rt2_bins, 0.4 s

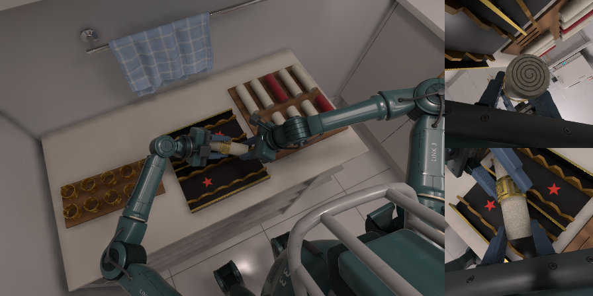R 462 -58 139, 36 45 -82, 78 -63 0, 38. L 504 -6 136, -15 -87 -48, 58 -47 66, 45. Base. Camera 168 171 893, 40 -20 -90, -44 -90 0

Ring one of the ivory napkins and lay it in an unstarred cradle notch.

0 128 128 128 128 128 128 193 128 127 128 128 128 128 111 128 128 128
